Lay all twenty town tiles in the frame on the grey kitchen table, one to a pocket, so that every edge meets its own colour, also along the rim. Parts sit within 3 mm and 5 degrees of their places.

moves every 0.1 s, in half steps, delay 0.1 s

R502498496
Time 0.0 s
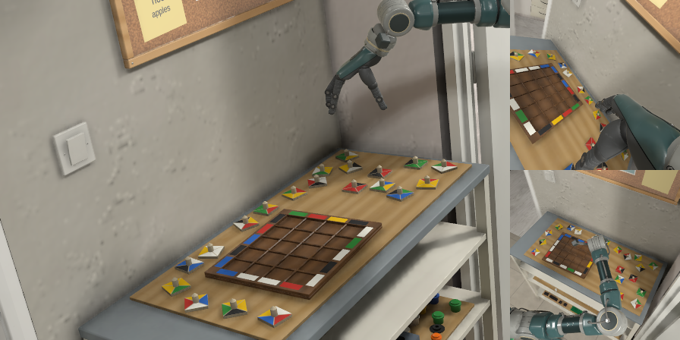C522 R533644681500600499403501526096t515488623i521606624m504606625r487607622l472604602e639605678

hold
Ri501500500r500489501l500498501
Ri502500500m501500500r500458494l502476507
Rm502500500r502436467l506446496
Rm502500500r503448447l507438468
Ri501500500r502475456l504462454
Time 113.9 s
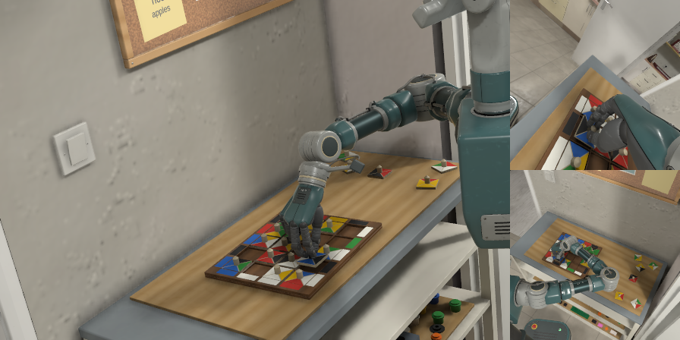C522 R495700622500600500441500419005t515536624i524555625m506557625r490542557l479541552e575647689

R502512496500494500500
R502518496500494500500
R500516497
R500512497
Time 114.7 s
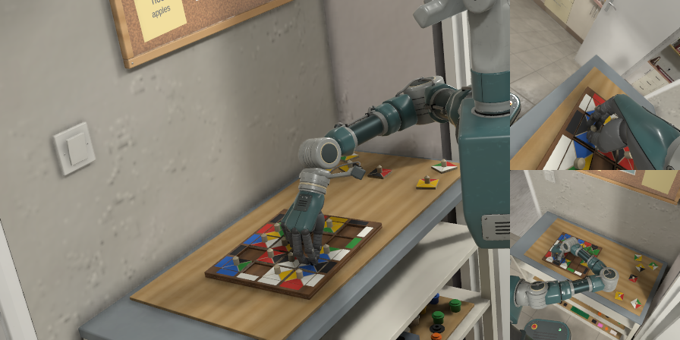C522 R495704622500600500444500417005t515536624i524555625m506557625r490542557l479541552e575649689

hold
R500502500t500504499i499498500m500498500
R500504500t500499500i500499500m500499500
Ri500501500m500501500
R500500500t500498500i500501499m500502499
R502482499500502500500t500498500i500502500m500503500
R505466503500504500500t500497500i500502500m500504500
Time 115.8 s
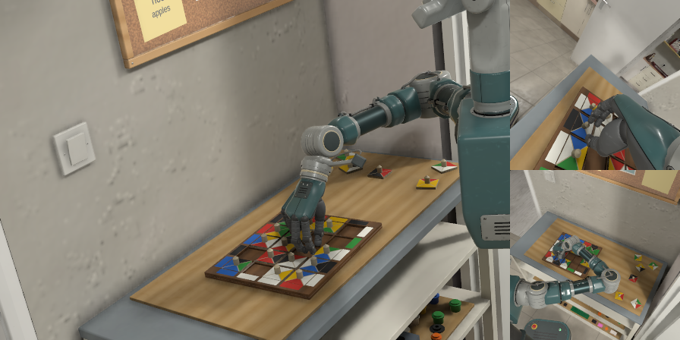C522 R498697628500600500436500423025t515527625i524566625m506567626r490541560l478540555e585644691

R554494615500536500500r500500502l500500502
R558498622500538500500r500500502
R559500627502540499500r500500502
R560498628502540499500r500500502l500500502
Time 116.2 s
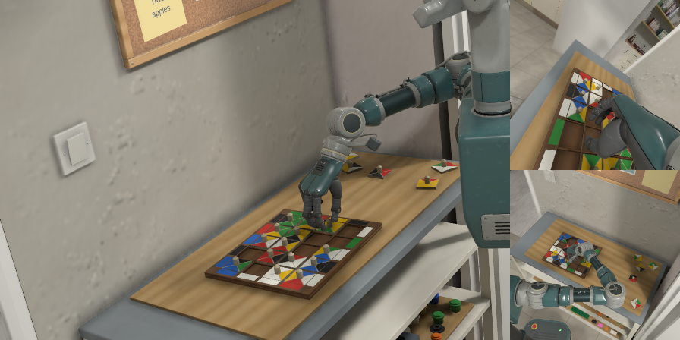C522 R509696653500600499419499442027t515525625i524568626m506568625r490541563l478540557e609634689

R560498628502538499500r500500502e587464475
R560498628500538500500r500500502
R559498627500540500500
R560500626502540499500r500499501l501499501
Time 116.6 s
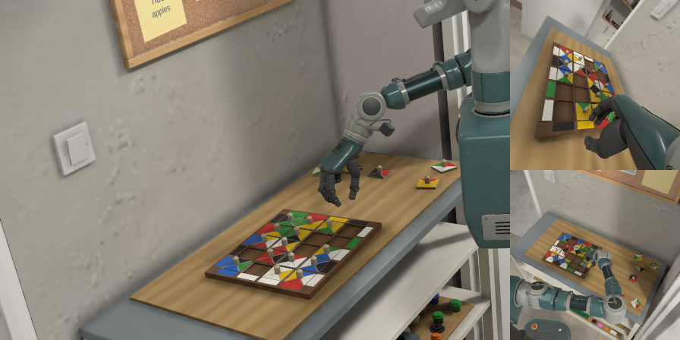C522 R521696680500600499406499467027t515525625i524568626m506568625r490541565l478540559e624627684

R560500626503538500500
R561498627503538500500
R560498628502540499500
R559498624500538500500
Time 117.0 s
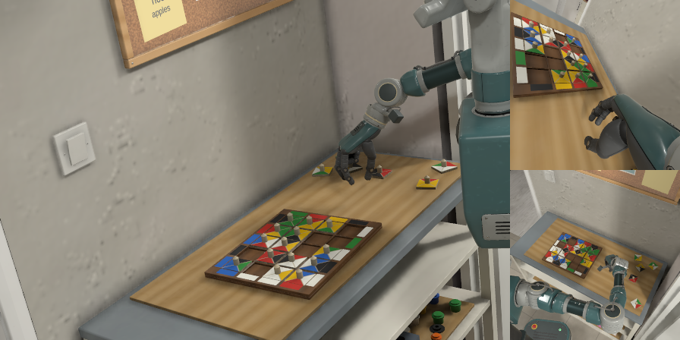C522 R531696704500600500400500491027t515525625i524568626m506568625r490540566l479539560e630624681

R554500615500536500500
R549502601502532499500
R537508580502526499500
R528512559502518499500
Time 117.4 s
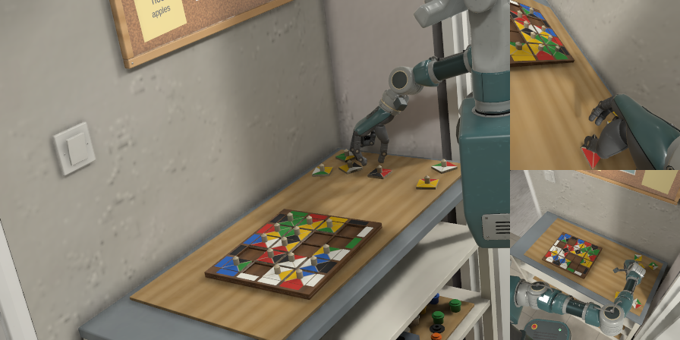C522 R542696728500600499401500517027t515525625i524568626m506568625r490540566l479539560e631624680

R516514533503510500500
R508514517503506500500
R502510503
hold
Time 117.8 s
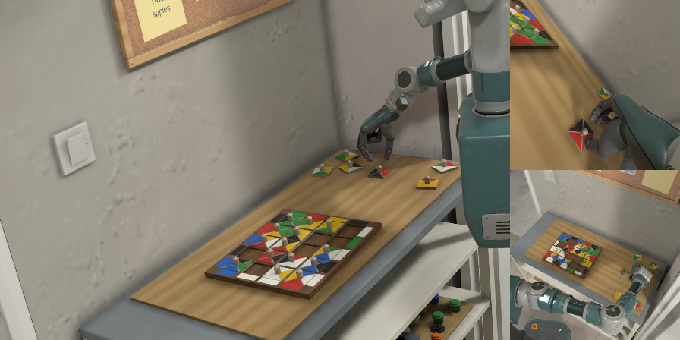C522 R546700738500600500403500526027t515525625i524568626m506568625r490540566l479539560e629625681

hold
hold
hold
R499512496t500506500i499494500m500496500
R498526494
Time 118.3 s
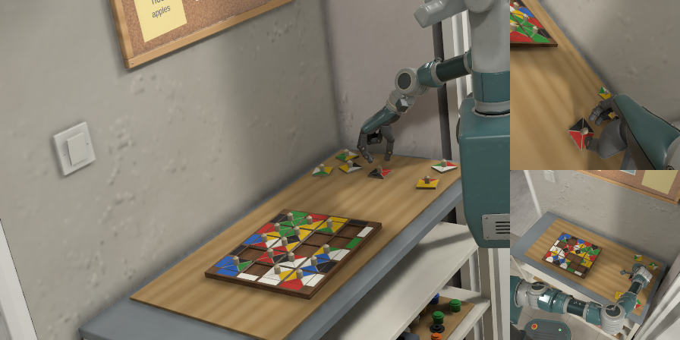C522 R546700738500600500403500526027t515525625i524568626m506568625r490540566l479539560e629625681

R499530496i500494500m500496500
R500524497t500505500i500494500m500496500
R500514497t500505500i500494500m500496500
R499506496t500505500i500494500m500496500
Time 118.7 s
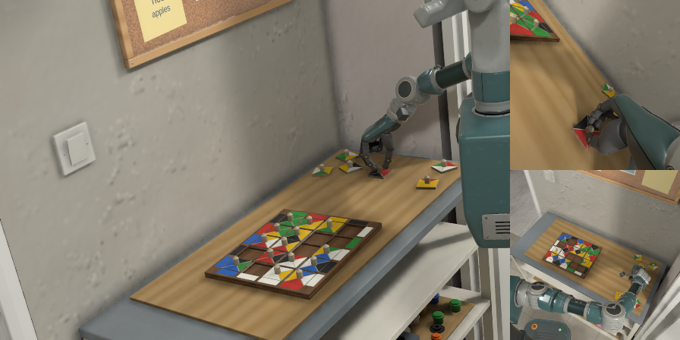C522 R546706737500600500403500526014t515532625i524560626m506563625r490540566l479539560e628626682

Rt500505500i500494500m500495500
Rt500500499i500499499m500495500
Rt500502499i500498499m501500500
Rt501507498i499497499m500499499r500500499l500500499
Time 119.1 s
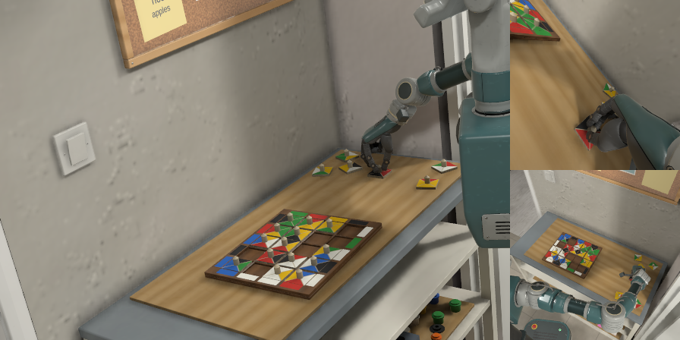C522 R546707737500600500403500526007t515534625i524555626m506558626r490540566l479539560e628626682

R500496497t501509498i499496499r500500497l500500497
R499478496t501507498l501500497
R494460492t500504499m500497499r500500497
R482446476r500500497l501501498
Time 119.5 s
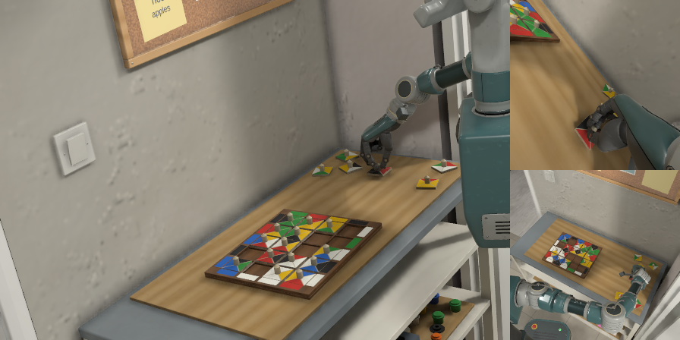C522 R546703737500600500403500526005t515537624i524554625m506560625r490540563l479539557e629626681

R465446459i500498499e505492496
R443454438500498500500r500501498l500501498e500498500
R428468421
R413482408498498501500
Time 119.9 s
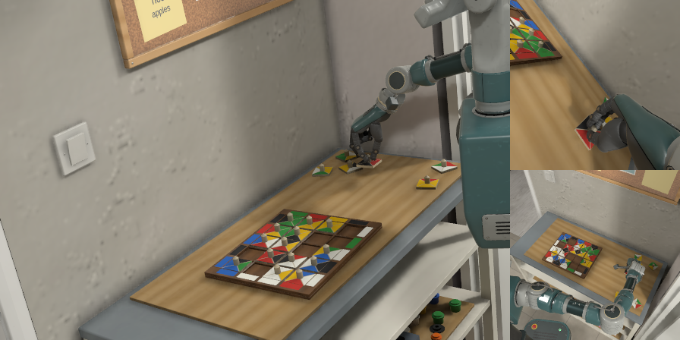C522 R538694728500600501403500525005t515537624i524553625m506560625r490540561l479540555e630624681

R404496397497498500500
R401500392t501506498m500496498r499501499
R403500393l500500499
R403500393500498500500
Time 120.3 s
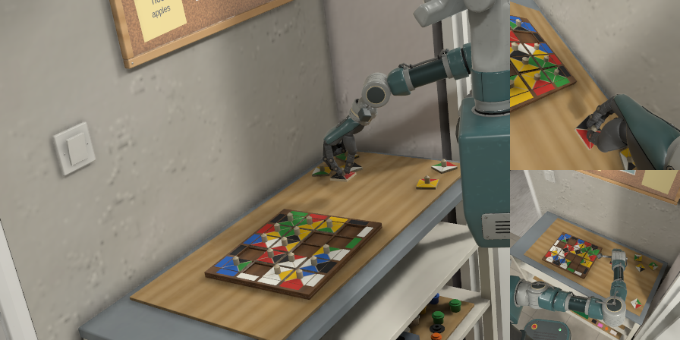C522 R516693705500600500403500525004t515537624i524553625m506559625r490541560l479540554e620627686

R403500393i499497499r500501499
R403500393r500501499l500501499
R405498394
R405498394500498500500t500506498r500500499
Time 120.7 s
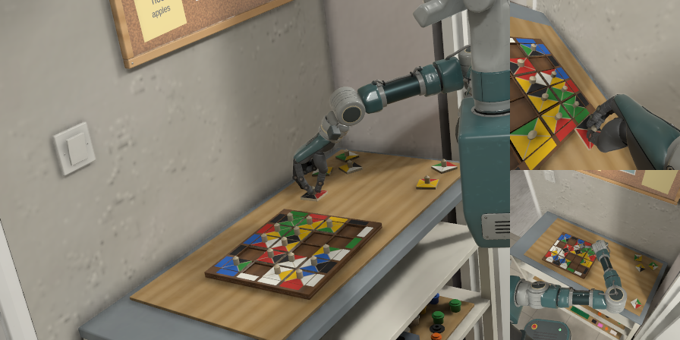C522 R496693683500600500403500524004t515537624i524553625m506559625r490542559l478541553e602637690

R405500394e387548505
R405500394e378548494
R406498396e379540485
R414502403500498500500
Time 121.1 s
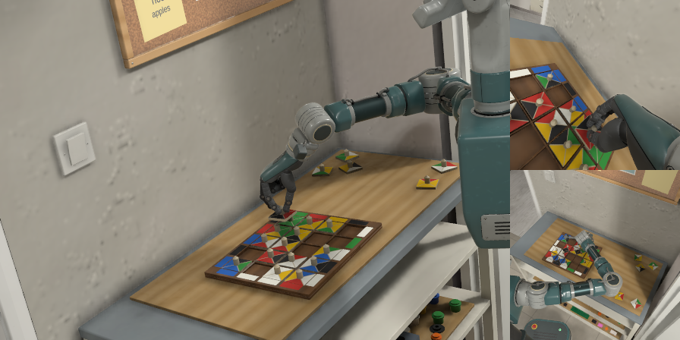C522 R476693661500600500403500523004t515537624i524553625m506559625r490542558l478541553e577647689

R423504415
R440514433
R458524449
R475530469
